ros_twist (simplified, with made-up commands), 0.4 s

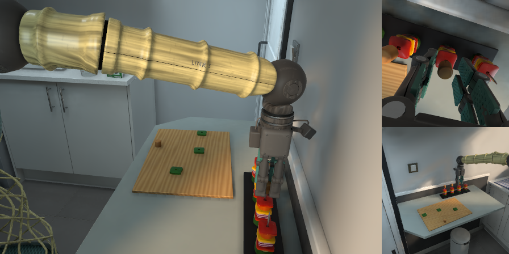R 924 -574 129, 0 1 -100, -37 -93 -1, 36. Camera 637 -1072 525, 20 88 -43, 98 -22 1

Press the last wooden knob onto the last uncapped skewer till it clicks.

twist: {linear: {x: 0.000, y: 0.001, z: 0.041}, angular: {x: 0.00, y: 0.00, z: 0.00}}
gripper: {position: 0.032}
